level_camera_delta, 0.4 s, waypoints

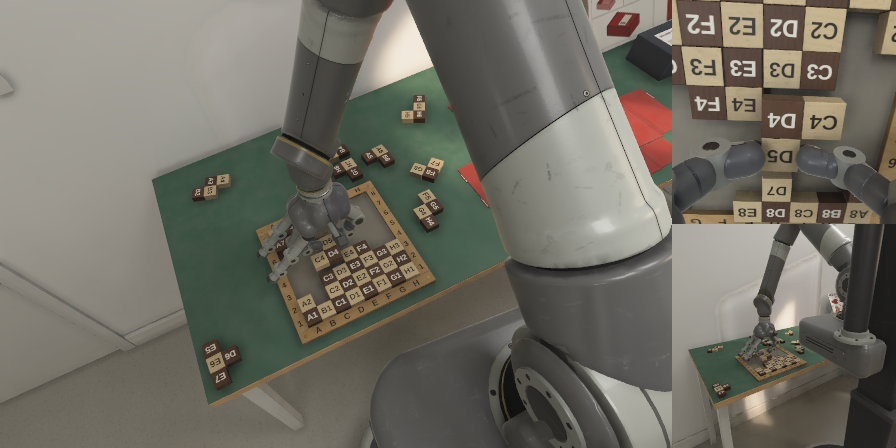R -105 727 436, -2 100 -1, -91 -2 -41, 21, tips 0 -26 158, 30 125 157, 0 19 160, -30 126 156. Base. Camera 775, -10 83 55, 99 12 0

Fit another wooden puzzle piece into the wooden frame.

R499509500499500498485t500507497i500502498m500489494r500500500
